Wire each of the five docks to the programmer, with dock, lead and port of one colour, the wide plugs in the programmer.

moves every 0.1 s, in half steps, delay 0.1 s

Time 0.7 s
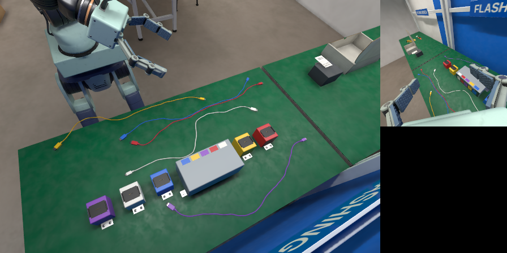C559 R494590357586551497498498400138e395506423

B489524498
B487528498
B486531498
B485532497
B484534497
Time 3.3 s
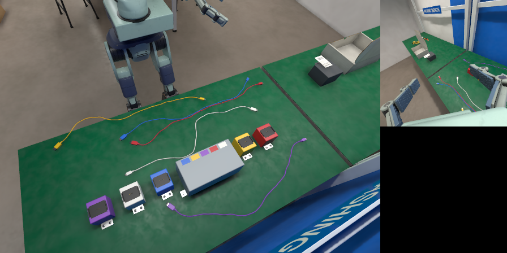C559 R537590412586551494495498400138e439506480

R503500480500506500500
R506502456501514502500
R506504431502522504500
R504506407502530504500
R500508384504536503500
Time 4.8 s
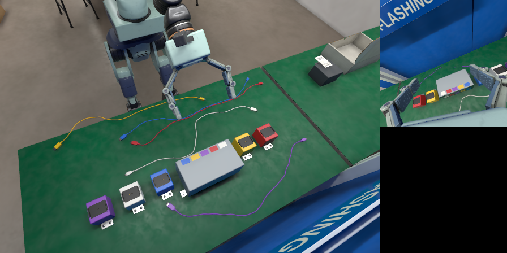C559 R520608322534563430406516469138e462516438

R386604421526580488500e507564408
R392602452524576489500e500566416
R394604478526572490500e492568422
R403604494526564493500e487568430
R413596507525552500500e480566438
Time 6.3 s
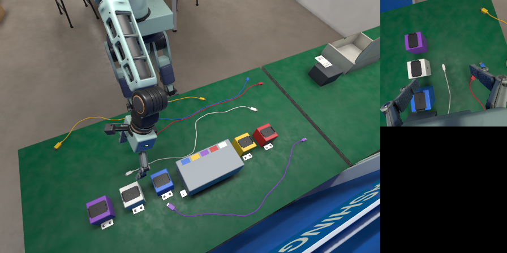C559 R462665312467592481449500586138e453556394

hold
R495522496500500500460
R490546494500498500460
R486564492500498500460
R486566492500498500460
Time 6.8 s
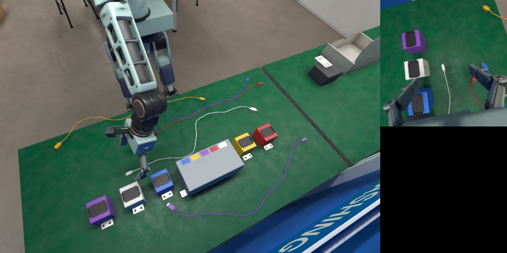C559 R462671311467592481449500586129e453559393

R490554494500498500460
R490542499501500502460
R498526496500500500460
R500522500500500500460
R500520500500500500469
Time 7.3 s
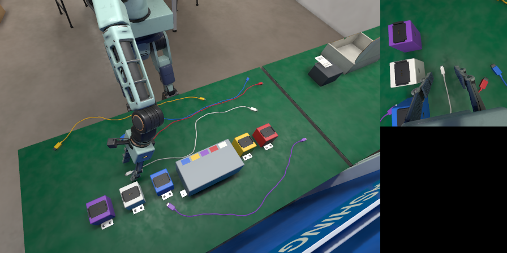C559 R459683310467592480448500585058e453568390

R500518500
R500514500
R499510498
hold
R498508501
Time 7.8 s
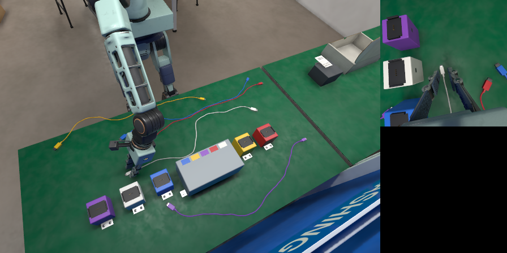C559 R459687310467592480448500585027e453571389

hold
hold
R497504499
R496500497
R495500496
R495502496
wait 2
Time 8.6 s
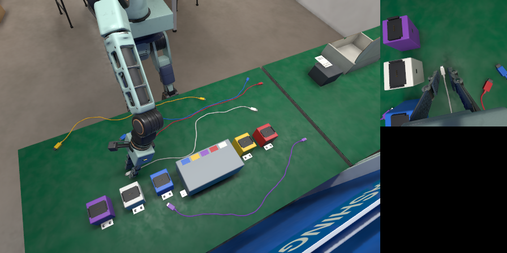C559 R459687309467592480448500585027e453571389

R497502499500500500473
hold
hold
hold
hold
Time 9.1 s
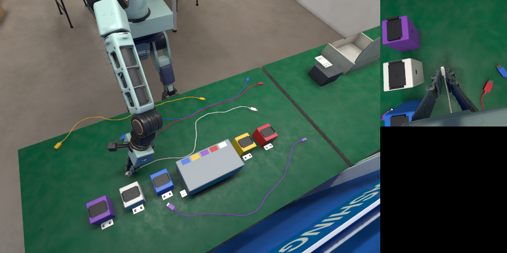C559 R458687309467592480448500585011e453571389

hold
hold
hold
R501482497500494500500
R498464496500486500500
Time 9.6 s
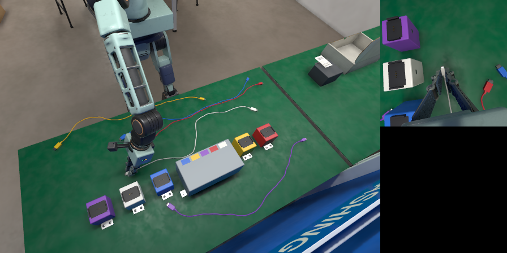C559 R458687309467592480447500585010e453571389

R497464499500476500500
R498476501500470500500
R498482501500466500500
R498482501500464500500
R496482500500464500500
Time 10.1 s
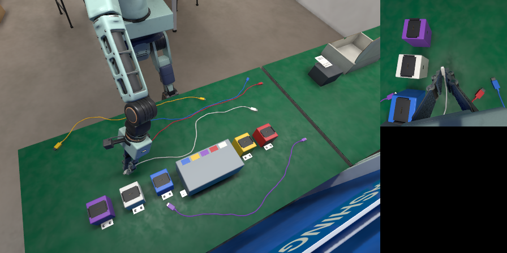C559 R458679308473592472427500568010e448562392

R496484502502464499500
R494486506502464499500
R492486507499464498500
R492488507500466500500
R491488509500464500500
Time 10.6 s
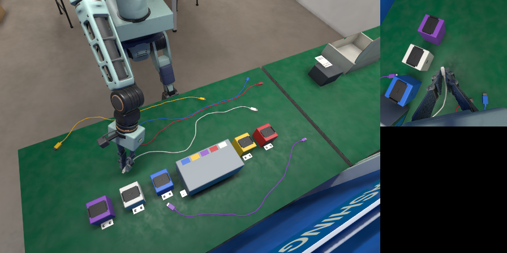C559 R456675310485592465408500540010e439554396

R491492512500464500500
R489494513500464500500
R489498513502466499500
R489502513501466497500
R487504514499464498500
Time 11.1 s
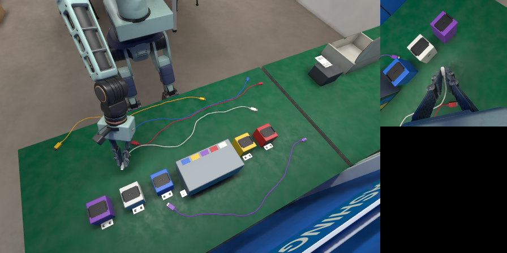C559 R453673313497592462400500507011e428550400

R487506514500464500500
R490508508500464500500
R496510500500464500500
R500510491500464500500
R504508482500466500500
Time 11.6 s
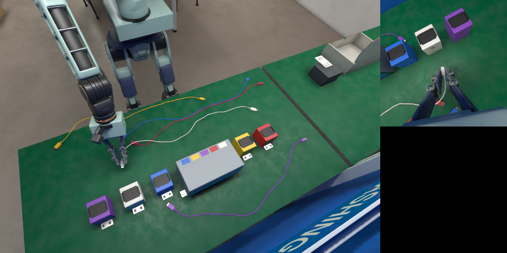C559 R451675315510592463404499473011e413554402

R508508473499474498500
R512508468499482498500
R512506473
R512502480498498501500
R507500487
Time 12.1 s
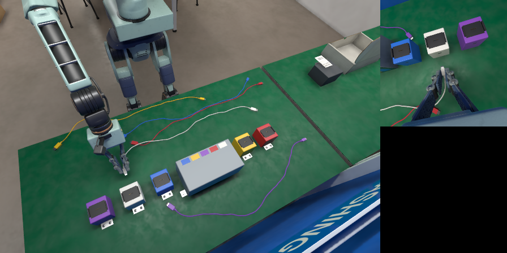C559 R454677308517592465410500456011e406566400

R504500491
hold
R501500497
hold
R500500500
hold
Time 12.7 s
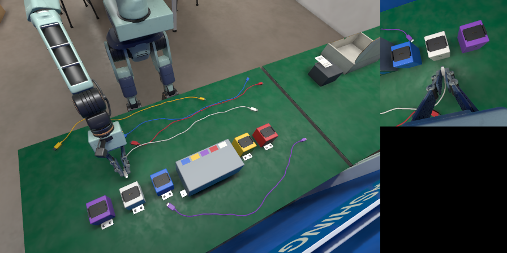C559 R455677306517592465410500456011e408567399

hold
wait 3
R505502484500498500500
R511504469500496500500
R511504471
R509500479
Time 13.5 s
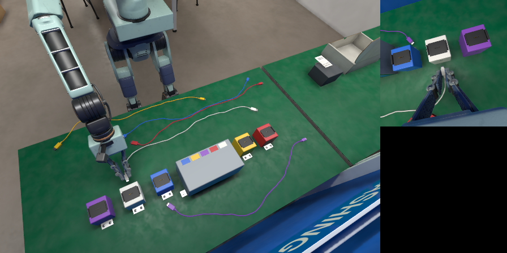C559 R456678303517592465411500455011e409570397

hold
R501502497
hold
R500500500
hold
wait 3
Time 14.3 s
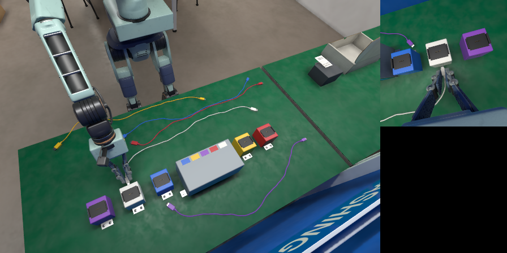C559 R457678300517592465411500454011e410572396

R501498497
R503498496
R505500493
R505500493
R506500490
R507500485
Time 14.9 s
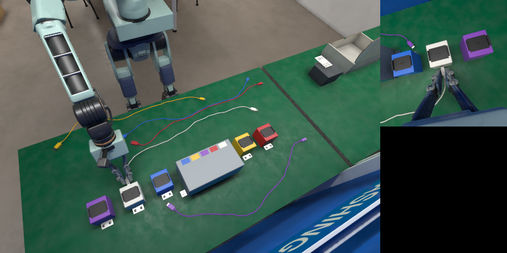C559 R457678299517592465411500455011e411573395

R510500481
R513500474
R516500471
R516500471
R515502469
